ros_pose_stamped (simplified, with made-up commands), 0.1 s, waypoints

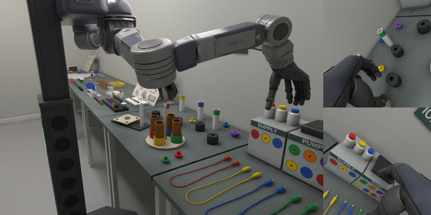R 451 -572 1064, 0 0 -100, 100 0 0, 96, tips 15 -12 123, 21 106 124, 4 106 125, -13 107 122, -28 104 102. L 446 63 948, 1 0 -100, -89 46 -1, 38, tips 15 -21 124, 23 -74 125, 6 -74 126, -10 -40 66, -22 -39 59. Base. Camera -179 -942 1245, 48 83 -29, 86 -51 -1
right_pose: {position: {x: 0.4510, y: -0.5720, z: 1.0637}, orientation: {x: -0.709, y: -0.706, z: 0.001, w: 0.000}}
right_gripper: {position: 0.0960}
right_thumb: {thumb_x: 0.0150, thumb_y: -0.0120, thumb_z: 0.1231}
right_index: {index_x: 0.0211, index_y: 0.1057, index_z: 0.1242}
right_middle: {middle_x: 0.0040, middle_y: 0.1063, middle_z: 0.1253}
right_ring: {ring_x: -0.0125, ring_y: 0.1067, ring_z: 0.1216}
right_little: {little_x: -0.0281, little_y: 0.1044, little_z: 0.1022}
left_pose: {position: {x: 0.4456, y: 0.0632, z: 0.9479}, orientation: {x: -0.518, y: 0.855, z: -0.004, w: 0.003}}
left_gripper: {position: 0.0379}
left_thumb: {thumb_x: 0.0148, thumb_y: -0.0208, thumb_z: 0.1237}
left_index: {index_x: 0.0234, index_y: -0.0735, index_z: 0.1249}
left_middle: {middle_x: 0.0063, middle_y: -0.0739, middle_z: 0.1257}
left_ring: {ring_x: -0.0100, ring_y: -0.0403, ring_z: 0.0658}
left_little: {little_x: -0.0217, little_y: -0.0392, little_z: 0.0592}
base: {forward: 0.0000, left: 0.0000, turn_left: 0.000}

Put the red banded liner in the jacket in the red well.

right_pose: {position: {x: 0.4509, y: -0.5717, z: 1.0633}, orientation: {x: -0.708, y: -0.707, z: 0.000, w: 0.001}}
left_pose: {position: {x: 0.4738, y: 0.1181, z: 0.9306}, orientation: {x: -0.533, y: 0.846, z: -0.004, w: 0.003}}
left_gripper: {position: 0.0402}
left_thumb: {thumb_x: 0.0145, thumb_y: -0.0190, thumb_z: 0.1238}
left_index: {index_x: 0.0235, index_y: -0.0742, index_z: 0.1249}
left_middle: {middle_x: 0.0063, middle_y: -0.0745, middle_z: 0.1258}
left_ring: {ring_x: -0.0100, ring_y: -0.0403, ring_z: 0.0654}
left_little: {little_x: -0.0209, little_y: -0.0388, little_z: 0.0587}
base: {forward: 0.0007, left: -0.0001, turn_left: 0.000}
